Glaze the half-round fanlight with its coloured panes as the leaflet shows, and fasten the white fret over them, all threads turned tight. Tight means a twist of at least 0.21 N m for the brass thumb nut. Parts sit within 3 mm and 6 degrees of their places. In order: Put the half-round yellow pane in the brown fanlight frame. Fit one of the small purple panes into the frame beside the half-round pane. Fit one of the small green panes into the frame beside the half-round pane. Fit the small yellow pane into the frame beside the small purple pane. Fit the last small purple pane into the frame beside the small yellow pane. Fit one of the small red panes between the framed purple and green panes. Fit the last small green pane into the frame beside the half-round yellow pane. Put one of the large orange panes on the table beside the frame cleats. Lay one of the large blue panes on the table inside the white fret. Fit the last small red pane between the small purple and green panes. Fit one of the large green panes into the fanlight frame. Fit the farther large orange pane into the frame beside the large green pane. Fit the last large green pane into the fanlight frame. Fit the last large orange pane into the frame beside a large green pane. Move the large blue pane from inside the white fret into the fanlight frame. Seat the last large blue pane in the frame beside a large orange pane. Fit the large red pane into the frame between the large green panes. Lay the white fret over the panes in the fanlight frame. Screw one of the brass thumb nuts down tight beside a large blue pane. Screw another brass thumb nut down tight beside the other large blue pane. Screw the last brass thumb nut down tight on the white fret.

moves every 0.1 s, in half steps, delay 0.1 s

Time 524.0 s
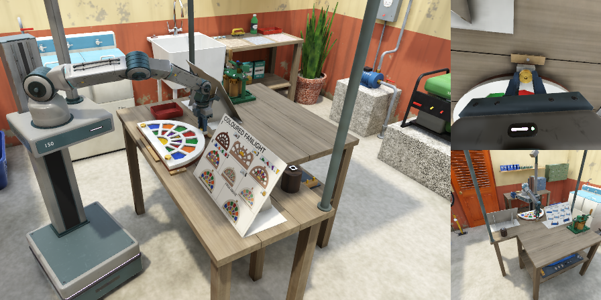C532 R478702635500600500565500424025e417604585

R501498502500548500500
R501498502500596500500e496492514
R501498502499620498500
R501498502501616498500
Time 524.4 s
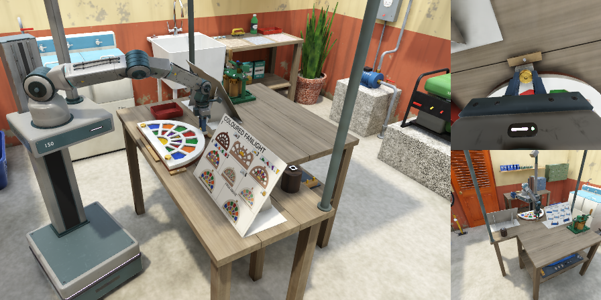C532 R478703635499600500529500404025e417603587

R500500500500472500500
hold
hold
hold
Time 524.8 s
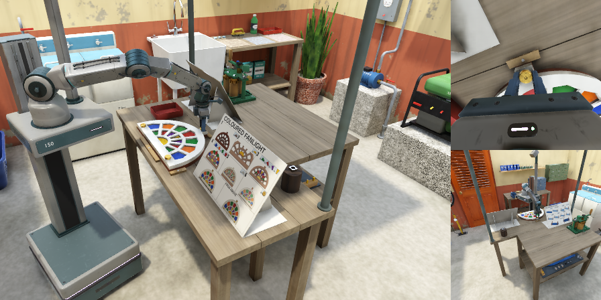C532 R478703635499600500530500404026e416602588

hold
R498500499500506500500
R498500499500512500500
R498500501500516500500
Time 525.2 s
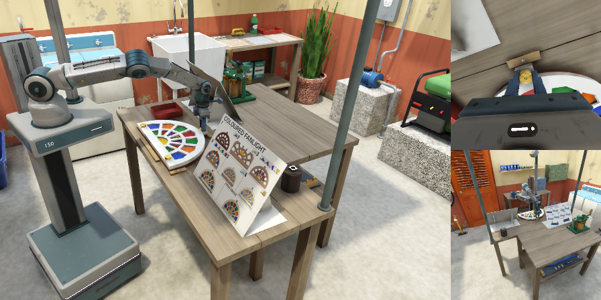C532 R478703635499600500526500404026e416602587

R500500500500516500500
R500500500500516500500
R500500500500516500500
R500500500500518500500
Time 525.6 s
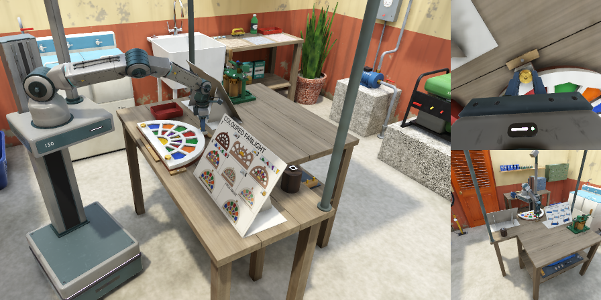C532 R478703635499600500516500401025e416602588

R500500500500518500500
R500500500500514500500
hold
hold
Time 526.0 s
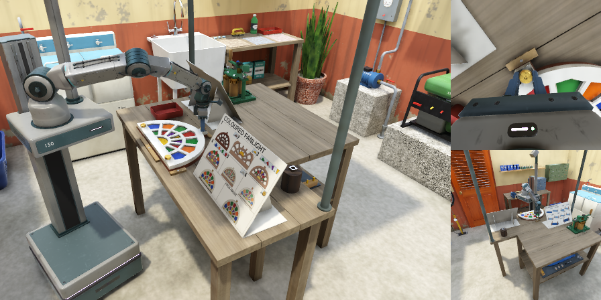C532 R478703635499600500509500400026e416602589

R500500500500502500514
hold
hold
hold
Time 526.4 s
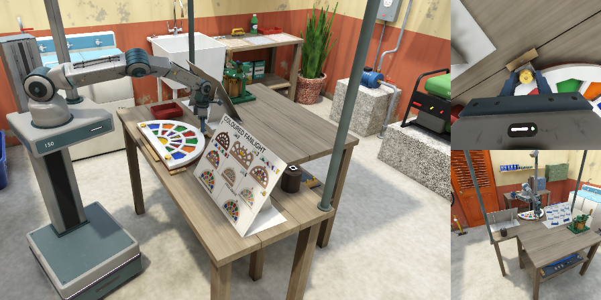C532 R478703635499600500508500400040e416602589

R500496500
R500478500
R498456501
R498428499
R498410499e489448485
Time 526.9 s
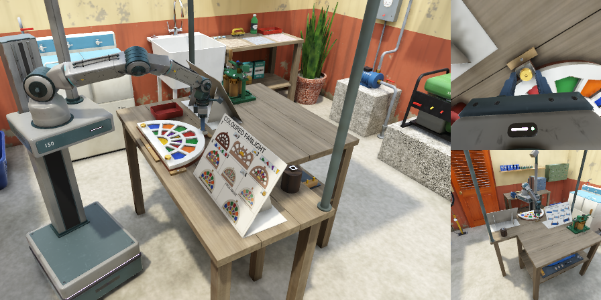C532 R478697635499600500508500400040e415596588

R500396500
R500394500500500500540
R500400500
R498414499
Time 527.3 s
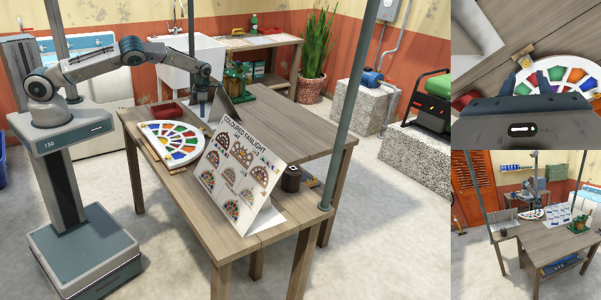C532 R478679635499600500508500400060e413587586

R498430499
R500446500
R500468500
hold
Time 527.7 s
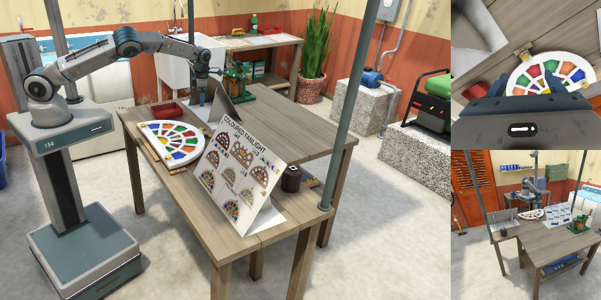C532 R478663635500600500508500400080e409579585

hold
hold
hold
hold
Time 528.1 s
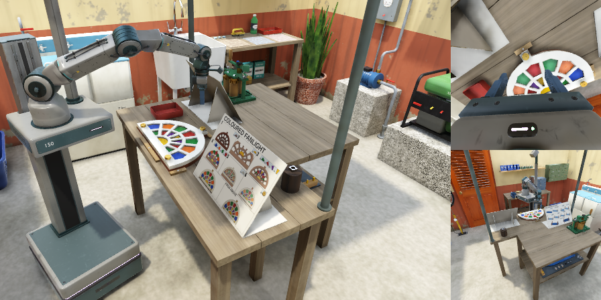C532 R478662635499600500508500400080e409579585

hold
hold
hold
hold
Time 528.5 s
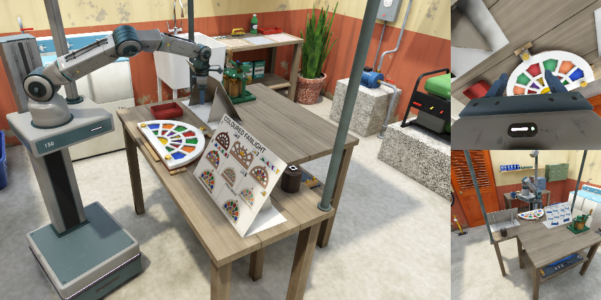C532 R478662635499600500508500400080e409580585

done
